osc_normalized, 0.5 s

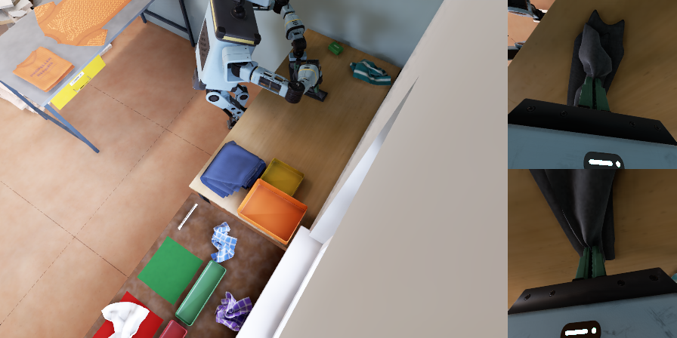R 538 -257 40, 22 -20 -95, 65 76 0, 3. L 448 -46 39, 0 0 -100, 100 -9 0, 3. Base. Camera -30 -1452 1725, 4 39 -92, 99 -16 -3

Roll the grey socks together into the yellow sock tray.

[0.019, 0.007, -0.067, 0.000, 0.000, 0.000, 1.00, 0.021, 0.010, -0.073, 0.000, 0.000, 0.000, 1.00, 0.000, 0.000, 0.000]
